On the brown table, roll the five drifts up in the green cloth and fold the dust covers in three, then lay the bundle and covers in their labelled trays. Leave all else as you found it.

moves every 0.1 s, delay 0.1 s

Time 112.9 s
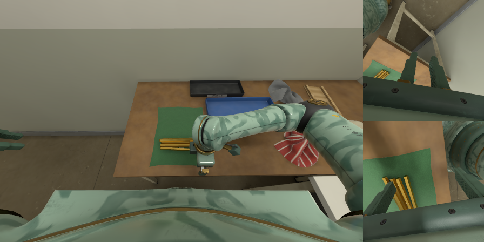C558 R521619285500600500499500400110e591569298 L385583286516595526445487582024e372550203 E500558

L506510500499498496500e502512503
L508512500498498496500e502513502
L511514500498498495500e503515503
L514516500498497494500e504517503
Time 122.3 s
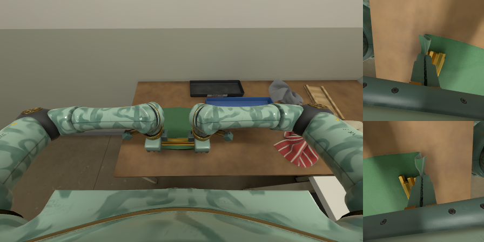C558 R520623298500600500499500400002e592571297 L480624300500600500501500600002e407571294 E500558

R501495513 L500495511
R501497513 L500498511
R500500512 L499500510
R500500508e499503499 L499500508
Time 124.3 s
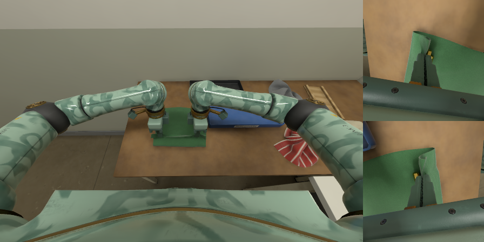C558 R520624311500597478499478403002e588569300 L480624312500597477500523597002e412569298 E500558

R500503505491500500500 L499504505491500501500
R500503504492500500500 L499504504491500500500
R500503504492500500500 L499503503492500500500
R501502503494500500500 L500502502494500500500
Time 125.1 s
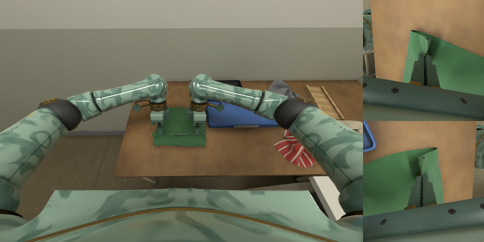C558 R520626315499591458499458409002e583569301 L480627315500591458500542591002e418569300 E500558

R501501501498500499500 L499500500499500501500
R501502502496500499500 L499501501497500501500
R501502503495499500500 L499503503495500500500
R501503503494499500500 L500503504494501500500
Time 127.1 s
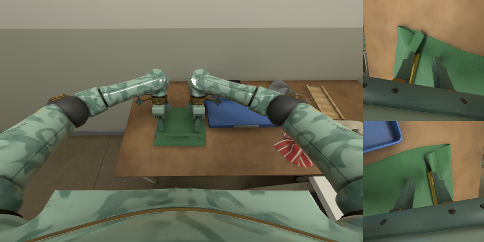C558 R520627323500591459499459409034e577568303 L480627323500591459501541591033e424568302 E500558

R497487493515501503500 L503487492515499497500
R497487491515501503505e519502493 L504487490514499497505
R497489492511500503500 L503489492511499497500
R497492494507500503500 L502492495507499497500e490504494
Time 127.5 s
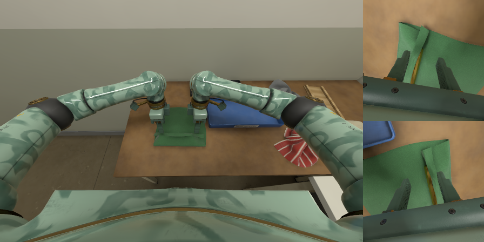C558 R519621320495598481499481402050e586568301 L482622320504598481501518598049e414567300 E500558

R498496497504500501500 L501496497504500499500
R500499499501500500500 L500499499501500500500
hold
hold
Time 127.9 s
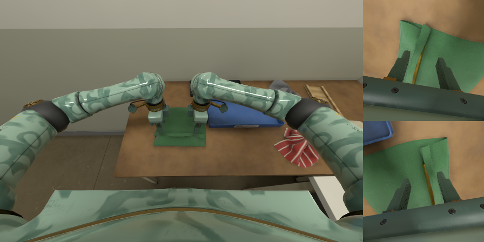C558 R518620319493599486499486401050e589568300 L482620319506599487501513599049e412568298 E500558

hold
hold
R499501497501500500505 L501501497501500500505
R497503493503500500519 L502503493503500500519
R495506488506500500500 L504506488506500500500
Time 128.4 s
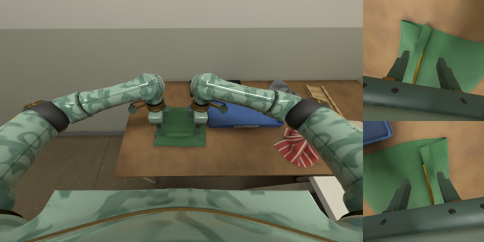C558 R518620318493599487499487401050e589568300 L482620319506599487501512599066e411568298 E500558

R494508484508500500527 L506508484508500500509
R494511484508500500500 L506511484508500500500
R495514487506500500500 L504514487506500500500
R497516491503500500500 L502516492
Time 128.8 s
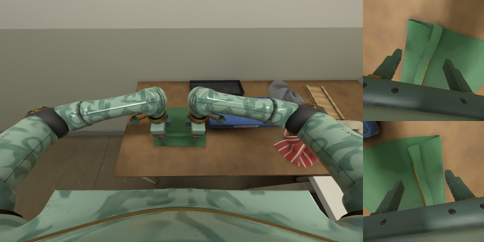C558 R515625312493600498499498400077e589572298 L485625313506600499501501600077e410572295 E500558

R499516496 L501516496
R501516498 L500516497
R501513498 L500514498
R500509498 L500510499
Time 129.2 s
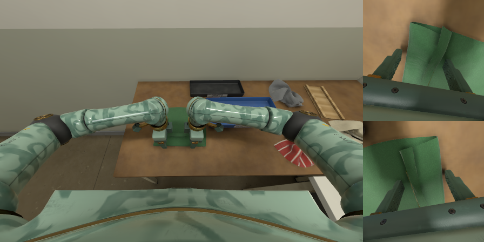C558 R515632310493600500499500400077e589576295 L485632311506600500501500600077e411577292 E500558

R500506499 L500505499
L500502499
hold
hold
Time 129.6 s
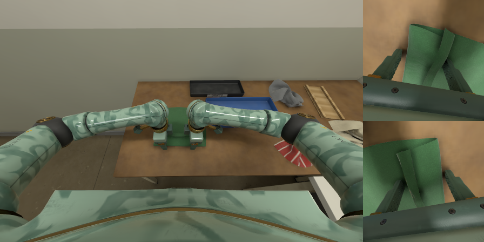C558 R515634310493600500499500400077e589578294 L485635310507600500501500600077e411578291 E500558

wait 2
R500499500500500500496 L500499500501501499496
R500499501
R500499501501500500496 L500499501500500500496
R500499501 L501500502500500500496
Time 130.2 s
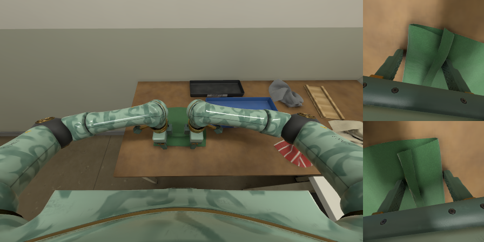C558 R515634310493600500499500400073e589578294 L485634311507600500502499600073e411579291 E500558

R500500502500500500496 L501500502500500500496
R500500502 L500499501500500500496
R500499502500500500496 L500499502500500500496
R500499503 L500500503500500500496
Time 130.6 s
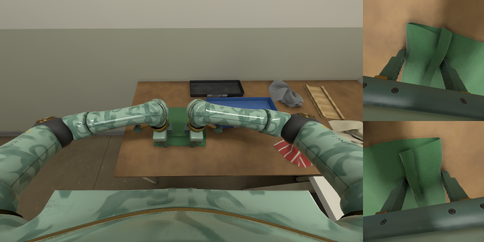C558 R515634311493600500499500400065e589578294 L485634311507600500501500600065e411578291 E500558

R500500504500500500496 L500500504500500500496
R500500504 L500499504500500500496
R500500503500500500496 L500499503500500500496
R500500503 L500500503501500500496
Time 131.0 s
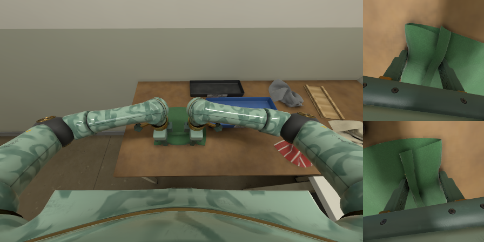C558 R515634313493600500499500400057e588578294 L485634313507600500501500600058e411578292 E500558

R500499502500500500496 L500500502501500500496
R500499502 L500500501500500500496
R500499501501500500496 L500500501500500500496
R500499500 L500499500
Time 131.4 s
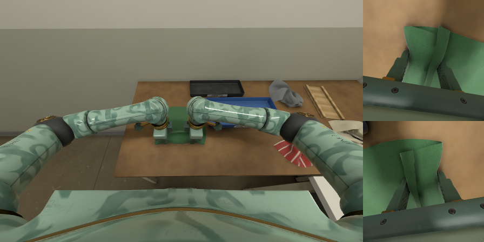C558 R515634314493600500499500400051e588577294 L485634314507600500501500600051e412578292 E500558

R500499500500500500496 L500499500500500500496
hold
hold
L500499499500500500505
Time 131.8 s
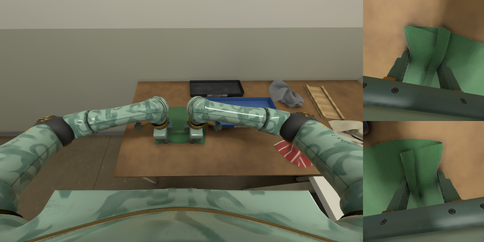C558 R515634314493600500499500400050e588577294 L485634314507600500501500600050e412578292 E500558

hold
R500499499500500500505
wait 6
R500498499
hold
hold
R500498500501500501510 L499499500501500500510
R500498500501500501507 L499499500501500500507
hold
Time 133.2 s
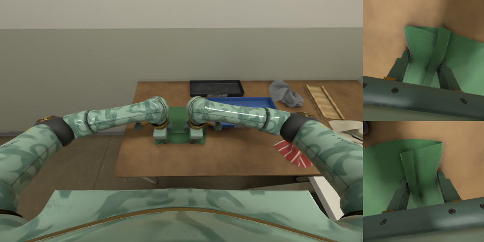C558 R515634314493600500499500400058e588577294 L485634314507600500501500600060e411578292 E500558

R500500500500500500504 L500499499500500500503
R500499500
R500497499 L500497500
R500492499 L500492500500500501500
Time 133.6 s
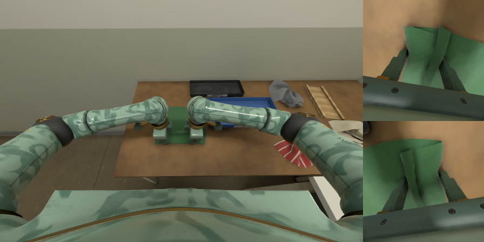C558 R515633314493600500499500400061e588577294 L485634314507600501501499600062e411578292 E500558

R501486501 L499485501
R502476506500500499500 L499475505500500501500
R503469512500500498496 L498469512500500502496
R504475526500500498500e495483511 L496476527e506484512
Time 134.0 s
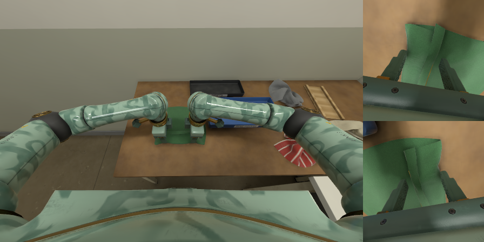C558 R516627315493600501499500400061e589573297 L485627315506600501501499600062e411574294 E500558

R505486540500500498496e491490508 L495486540499500502496e510490510
R506494545500500498500 L495494545499500502496
R506496546500500498496 L495496546500500502496
R506496546500500498500 L495497546501500502496
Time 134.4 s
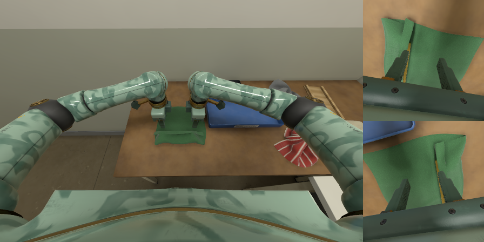C558 R518620330496600500499500400053e586567301 L483620331503600500501500600054e415568299 E500558

R506498546501500498496 L495498546501500502496
R504505542501500498500 L496505543501500501496
R503511536501500499496 L497511537502500501496
R502513525 L498513525502500501496
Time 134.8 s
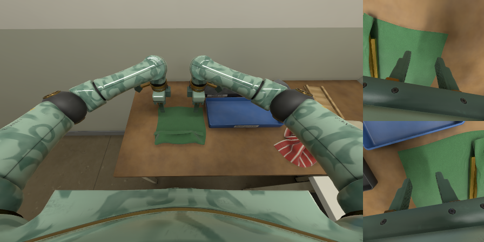C558 R520620350499600500499499400045e576565305 L481620351501600499501501600046e425566304 E500558

R501511514501500500496 L500511514501500500496
R500506506 L500506505501500500496
R500501501501500500496 L500502501501500500496
L499500500501500500496
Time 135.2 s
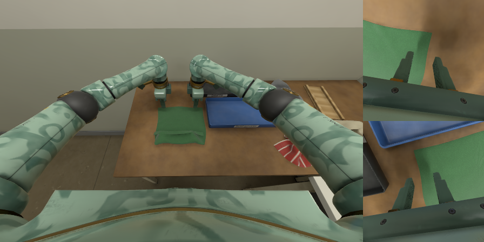C558 R520624358499600500499500400037e570565305 L481625358500600500501500600038e431566305 E500558

R500500500501500499496 L500499499501500500496
L500499499500500500496
R500499499500500500496 L500500500500500500496
L500500500500500500496
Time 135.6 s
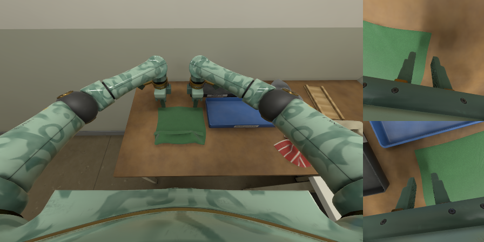C558 R520624358500600501499501400029e570565305 L480625358500600500501500600030e431567305 E500558

R500500499500500500496 L500499499500500500496
L500499499500500500496
R500500500 L500500500500500500495
R500502500 L500503501
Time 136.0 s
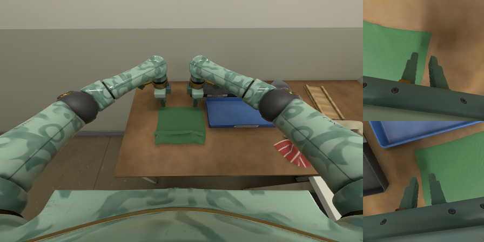C558 R520624358500600500499500400021e570565305 L480625358500600500501500600022e431567305 E500558

R500506501 L500506501
R500512501 L500511502500499500500
R500516501500500500497 L501516503
R500516501 L501516502
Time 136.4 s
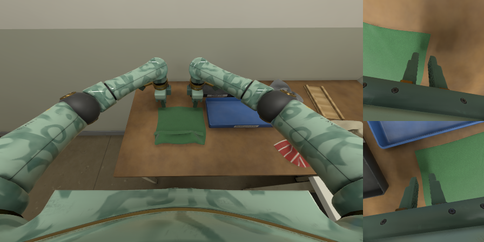C558 R520627358500600500499500400021e569567305 L480628359500600500501500600019e432568304 E500558

R500513500 L500513500
R500509500 L500508500
R500505500 L500505500
R500502499
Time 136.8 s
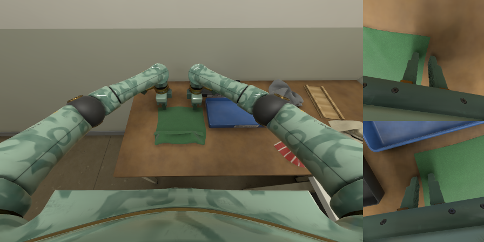C558 R521634359500600500499500400018e567569304 L481634360500600500500500600019e435570304 E500558

R500500499
hold
hold
R500500500 L500500499
R500501500 L500502499
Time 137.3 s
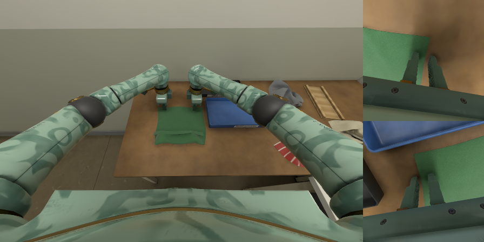C558 R521634359500600500499500400018e567569304 L481635360500600500500500600019e435570303 E500558

R500502499 L500503499
R500503499 L500503499
R500503499500500500496 L500503499500500500495
R500504498 L500503498
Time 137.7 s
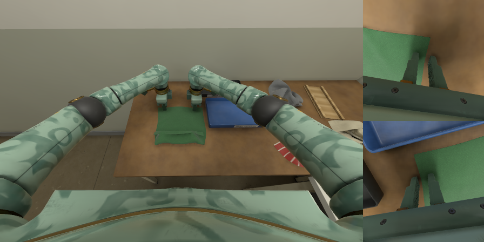C558 R520635359500600501499501400018e566570304 L481635360500600500501500600019e435570304 E500558

R500503497500500500496 L500503498500500501496
R500503497 L500503497
R501503497499500500497 L500503497500500500497
R501503496 L499503496
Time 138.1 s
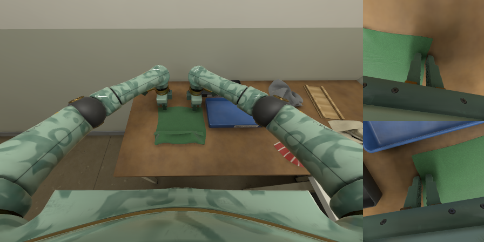C558 R520635359500600501499501400010e567570304 L481635359500600501500499600010e435571304 E500558

R501503497500500500500 L499503496
R501503497 L499503496
R501503497
hold
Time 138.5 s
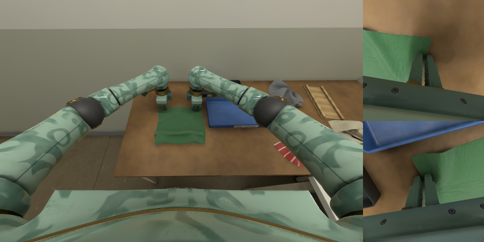C558 R520635358499600501499501400007e568570304 L481635358500600501500499600007e433571303 E500558

R501503498
hold
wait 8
R501500498499500499505 L499500498499500500503
R501497498499500499517 L498497497498500501518
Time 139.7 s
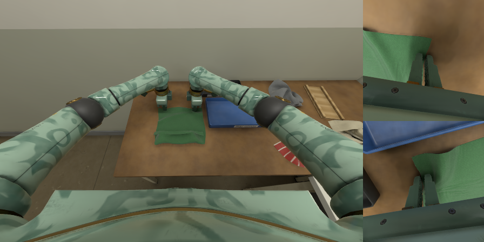C558 R520635357499600501499501400007e568570303 L481635358500600501500499600007e433571303 E500558

R501496497 L498496496
R501496495 L500497495500501500500
R500499493 L500500493
R500502493 L500502493500500500500
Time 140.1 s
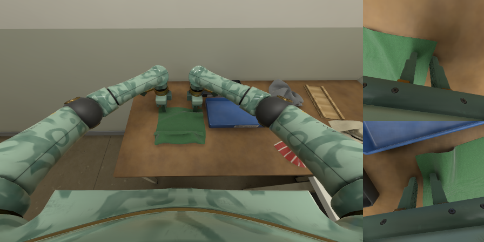C558 R521633356500600500499500400024e570570303 L480634356500600499501501600025e432571303 E500558

R500504495 L500503495
R500503497 L500502498
L500501499
hold
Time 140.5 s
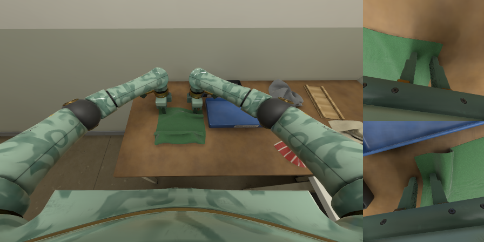C558 R521635354500600500499500400024e571571303 L480635355500600499501501600025e431572302 E500558

hold
hold
R500501500
R499501500
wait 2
R500501500
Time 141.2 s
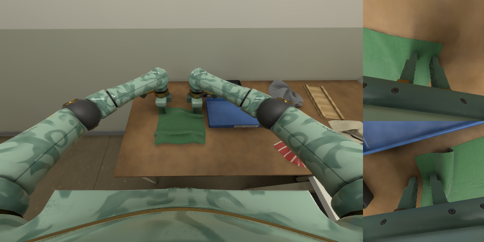C558 R520635354500600500499500400024e571571303 L480635355500600500501500600025e431572302 E500558

hold
hold
R500502500 L500502499
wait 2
R500503499500500499495 L500503499499500500494
hold
R500503498500501500493 L500503497500500500493
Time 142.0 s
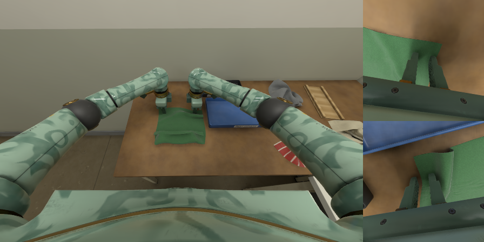C558 R520635354501600499500499400019e570571303 L480635355500600500501500600019e431572302 E500558

R500503497 L500502496
R501503496500500500496 L500503496499500500495
R501503496 L500503496
R501503497500500500495 L500503496499500500495
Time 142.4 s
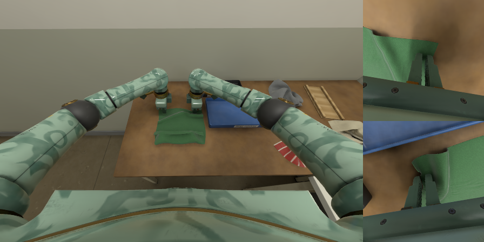C558 R520635353500600500499500400009e571571303 L480635354500600500501500600007e430572302 E500558

R500503496 L499503496
R500503496 L499503496
L500503496
R501503498
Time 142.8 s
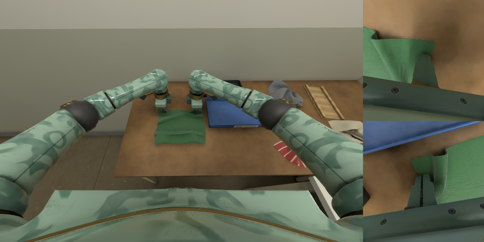C558 R520635352500600500499500400002e572572302 L480635352500600500501500600000e429572302 E500558

hold
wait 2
L499499499500500500508
L499495498500500500537
L500492496
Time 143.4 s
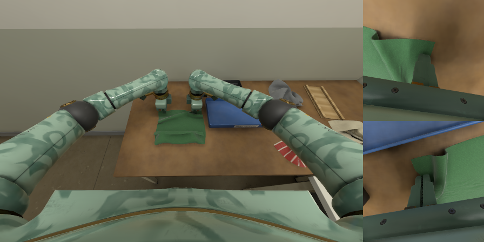C558 R520635351500600500499500400002e572572302 L480635352500600500501500600003e428572301 E500558

L500492493
L500496492
L500501492
L500504494
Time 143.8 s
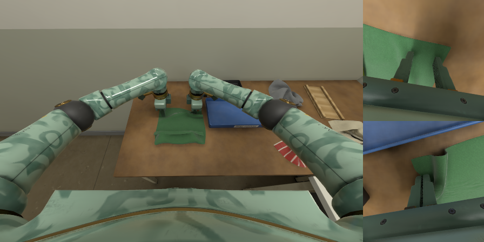C558 R520635351500600500499500400002e572572302 L480632349500600500501500600037e426572301 E500558

L500506497
L501506499
L501505499
hold
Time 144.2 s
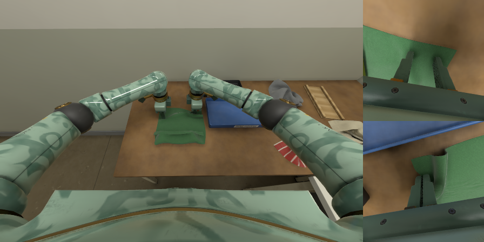C558 R520635351500600500499500400002e572572302 L480634348500600500501500600037e425573300 E500558

L500501500
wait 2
L501497501
L502493504501501501492
L501493510
